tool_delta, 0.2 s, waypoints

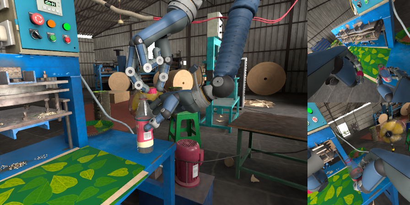R -38 205 659, -76 60 -24, -31 -1 95, 50, tips 26 36 197, 37 113 200, 7 113 200, -22 108 194. L -10 45 551, 0 100 0, 96 0 28, 24, tips 26 -48 198, 42 -98 200, 11 -98 199, -18 -69 90. Camera 364, -1 18 98, 100 3 0

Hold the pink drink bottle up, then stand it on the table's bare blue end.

R501430496507500496485t503523495i500485497m500492498r500500500 L500500500500500500485t502492498i499504499m500502499r500500500
